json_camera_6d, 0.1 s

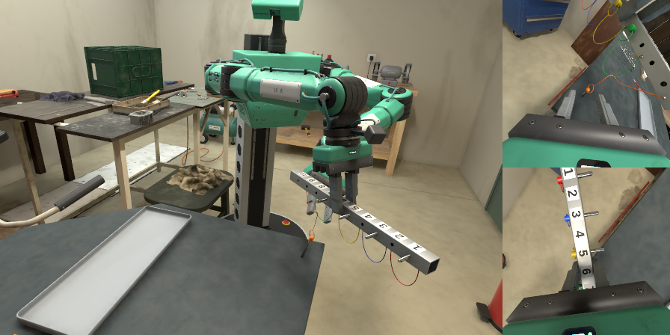R 181 74 613, 8 98 18, -88 15 -46, 25. L 169 115 780, -24 80 -55, -85 -45 -28, 42. Camera 501, 5 -92 -40
{"right": {"position": [0.181, 0.074, 0.613], "rotation": [0.475, 0.121, -0.871, -0.876, 0.151, -0.457], "gripper": 0.025}, "left": {"position": [0.169, 0.115, 0.780], "rotation": [0.470, -0.402, -0.786, -0.849, -0.449, -0.278], "gripper": 0.042}}

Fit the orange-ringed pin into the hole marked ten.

{"right": {"position": [0.182, 0.072, 0.612], "rotation": [0.473, 0.118, -0.873, -0.878, 0.151, -0.455], "gripper": 0.000}, "left": {"position": [0.169, 0.120, 0.774], "rotation": [0.473, -0.404, -0.783, -0.848, -0.451, -0.279], "gripper": 0.042}}
